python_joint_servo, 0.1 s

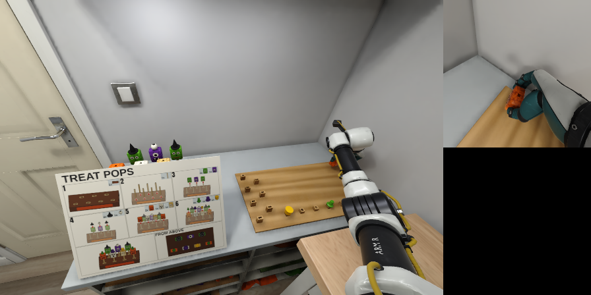R joints 40 57 47 20 -65 65, 431 -803 76, 28 1 -96, -1 -100 -1, 44, tips 15 16 124, 24 74 125, 6 75 125, -10 41 58, -21 40 52. Torso joints 286. Base. Head -23 33. Camera 114 -42 579, 72 -33 -61, -40 -92 3
arm.servo_j([0.705, 0.994, 0.819, 0.343, -1.136, 1.132])
arm.gripper.move(0.044)
arm.move_thumb(0.015, 0.016, 0.124)
arm.move_index(0.024, 0.074, 0.125)
arm.move_middle(0.006, 0.075, 0.125)
arm.move_ring(-0.010, 0.041, 0.058)
arm.move_little(-0.021, 0.040, 0.052)
torso.move(0.286)
base.move(0.000, 0.000, 0.000)
head.move(-0.409, 0.574)

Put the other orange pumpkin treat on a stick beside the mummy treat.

arm.servo_j([0.686, 1.030, 0.940, 0.524, -1.227, 0.958])
arm.gripper.move(0.029)
arm.move_thumb(0.016, 0.027, 0.123)
arm.move_index(0.023, 0.068, 0.124)
arm.move_middle(0.006, 0.069, 0.124)
arm.move_ring(-0.011, 0.042, 0.056)
arm.move_little(-0.021, 0.041, 0.051)
